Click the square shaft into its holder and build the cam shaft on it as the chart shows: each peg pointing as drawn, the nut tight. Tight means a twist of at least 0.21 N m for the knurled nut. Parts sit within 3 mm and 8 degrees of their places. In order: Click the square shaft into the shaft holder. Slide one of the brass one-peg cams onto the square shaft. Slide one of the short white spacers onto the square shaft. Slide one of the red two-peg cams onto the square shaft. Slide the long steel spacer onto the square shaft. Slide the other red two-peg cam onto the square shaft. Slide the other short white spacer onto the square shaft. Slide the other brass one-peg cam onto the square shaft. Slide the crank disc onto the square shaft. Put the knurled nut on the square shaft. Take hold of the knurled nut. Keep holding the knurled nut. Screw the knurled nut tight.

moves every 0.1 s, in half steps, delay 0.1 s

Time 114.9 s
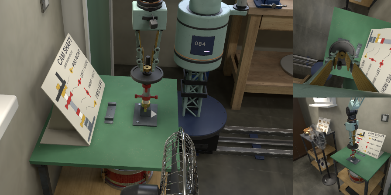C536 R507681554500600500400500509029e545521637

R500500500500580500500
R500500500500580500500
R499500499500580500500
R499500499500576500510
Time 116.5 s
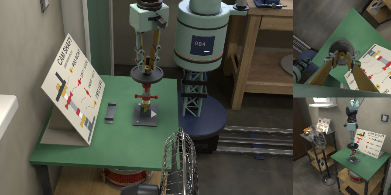C536 R507681555500600500425500434035e545521637

R500500500500502500500
R499500499500558500500
R500500500500580500500
R500500500500582500500
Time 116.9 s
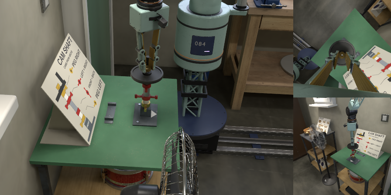C536 R507681554500600500408500461029e545521637

R500500500500580500494
R499500499500580500500
R499500499500580500500
R499500499500580500500
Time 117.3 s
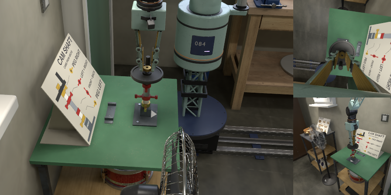C536 R507681554500600500402500521029e544521637

R500500500499580501500
R500500500499580501500
R500500500500580500510
R499500499500538500506
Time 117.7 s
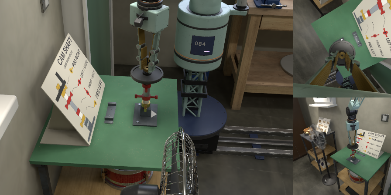C536 R507681554500600500435500576029e545521637

R499500499500472500500
R500500500500430500500
R500500500500418500500
R501500501500418500500
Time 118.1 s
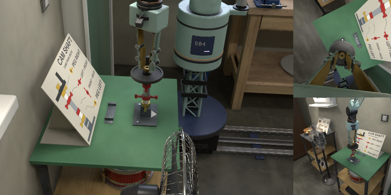C536 R507681554500600500410500543035e545521637

R501500501500420500500
R500500500500420500500
R500500500500420500500
R500500500500420500500
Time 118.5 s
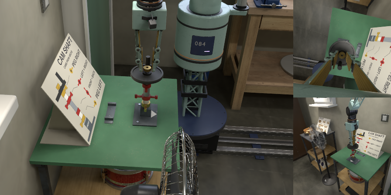C536 R507681554500600500401500483035e545521637

R500500500500420500500
R500500500500420500500
R501500501500430500490
R500500500500488500500
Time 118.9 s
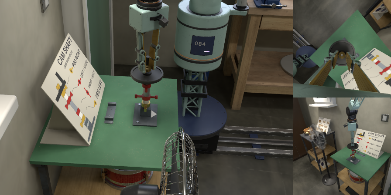C536 R507681554500600500427500431035e545521637

R500500500500550500500
R500502500500578500500
R500502500500582500500
R499502499500582500500
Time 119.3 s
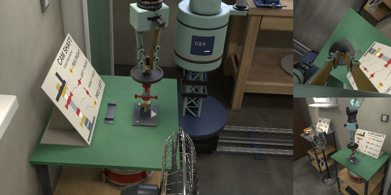C536 R507681554500600500404500472029e545521637

R499502499500580500494
R500502500500580500500
R500502500500580500500
R500502500500580500500
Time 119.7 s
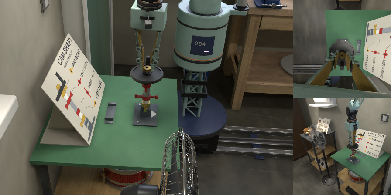C536 R507681554500600500408500540029e545521637

R499502499500580500500
R499502499500580500500
R500502500500566500500
R500502500500534500500
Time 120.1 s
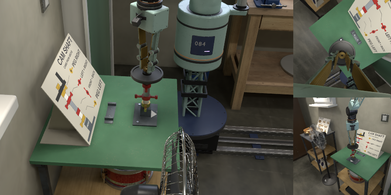C536 R507681554500600500441500581029e545521637

hold
hold
R500500500500466500510
R500500500500430500506
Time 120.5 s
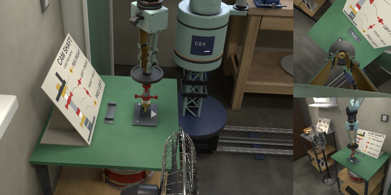C536 R507681554500600500434500575029e545521637

R500502500500418500500
R500502500500420500500
R500500500500420500500
R500498500500420500500
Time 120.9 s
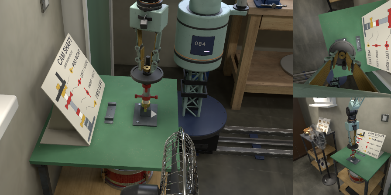C536 R507681554500600500403500523035e545521637

R500500500500420500500
R500500500500420500500
R500500500500420500500
R500500500500420500500
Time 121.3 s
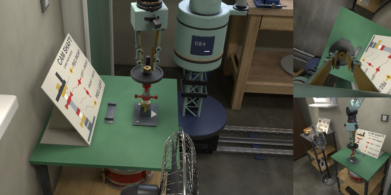C536 R507681554500600500407500462035e545521637

R500500500500420500500
R500500500500450500490
R500500500500514500500
R500500500500564500500
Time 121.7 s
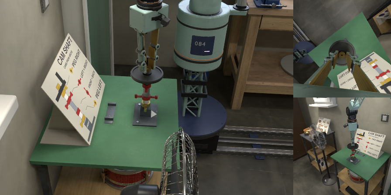C536 R507681554500600500418500443032e544521637

R500500500500582500500
R500500500500582500500
R499500499500580500500
R499500499500580500494
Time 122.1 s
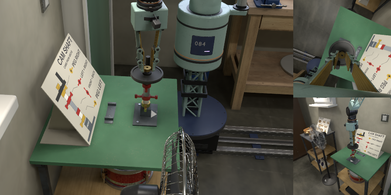C536 R507681554500600500400500494029e544521637

R499500499500580500500
R500500500500580500500
R500500500500580500500
R499500499500580500500
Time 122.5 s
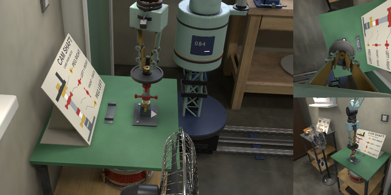C536 R507681554500600500415500552029e545521637

R499500499500576500510
R499500499500524500506
R500500500500460500500
R501500501500426500500
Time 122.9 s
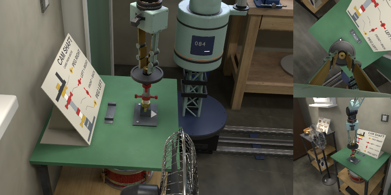C536 R507681554500600500425500566035e544521637

R501500501500418500500
R500500500500418500500
R500500500500420500500
R500500500500420500500
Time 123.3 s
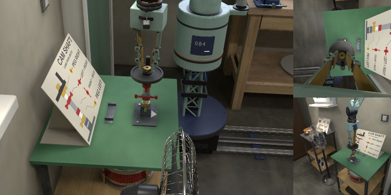C536 R507681554500600500401500510035e544521637

R500500500500420500500
R500500500500420500500
R500500500500420500500
R500500500500420500500
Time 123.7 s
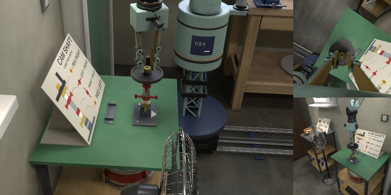C536 R507681554500600500417500444035e544521637

R501500499500440500490
R500500500500502500500
R500500500500558500500
R500500500500580500500
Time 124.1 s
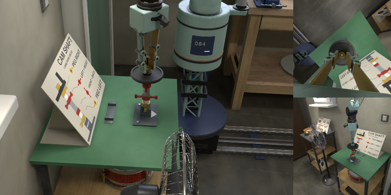C536 R507681554500600500412500453029e544521637

R500500500500582500500
R500500500500582500500
R500500500500580500494
R499500499500580500500
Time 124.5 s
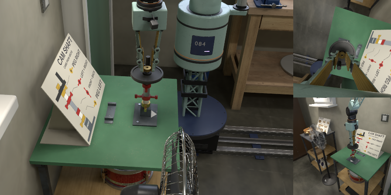C536 R507681554500600500400500506029e544521637

R499500499500580500500
R500500500500580500500
R500500500499580501500
R499500499500580500510
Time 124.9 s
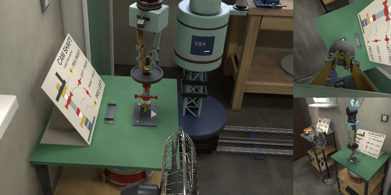C536 R507681554500600500422500562029e545521637

R499500499500538500506
R500500500500472500500
R501500501500430500500
R500500500500418500500
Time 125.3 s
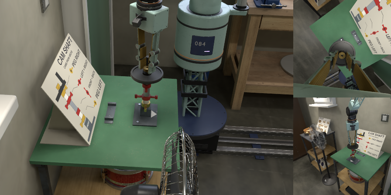C536 R507681554500600500418500557035e544521637

R500500500500418500500
R500500500500420500500
R500500500500420500500
R500500500500420500500
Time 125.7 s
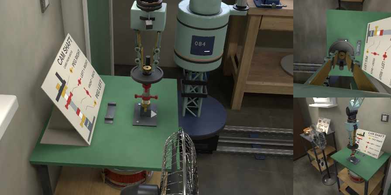C536 R507681554500600500400500498035e544521637

R501500501500420500500
R500500500500420500500
R500500500500420500500
R500500500500432500490
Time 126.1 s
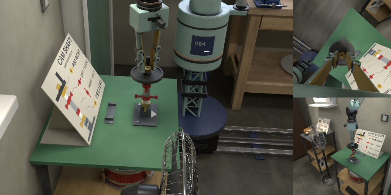C536 R507681554500600500419500441035e544521637

R500500500500488500500
R500500500500548500500
R500500500500578500500
R500500500500582500500
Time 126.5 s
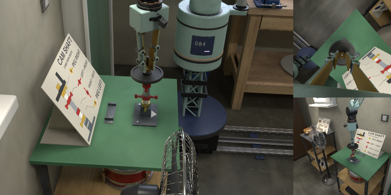C536 R507681554500600500409500458029e544521637

R500500500500582500494
R500500500500580500500
R499500499500580500500
R499500499500580500500
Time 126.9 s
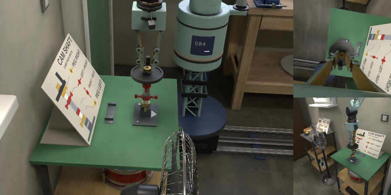C536 R507681554500600500403500526029e544521637

R499500499500580500500
R500500500499580501500
R500500500499580501500
R499500499500566500500
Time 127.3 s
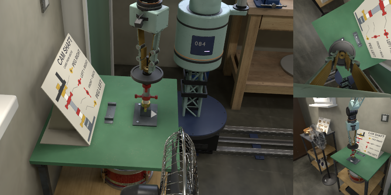C536 R507681555500600500430500571029e545521637

R499500499501532499500
R499500499500508500500
hold
hold
